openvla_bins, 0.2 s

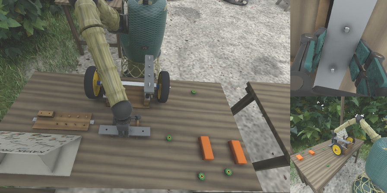R -112 185 750, -7 57 82, -2 82 -58, 49. Base. Camera 768, 8 -57 -82

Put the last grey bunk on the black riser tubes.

128 116 113 129 125 124 79 128 128 128
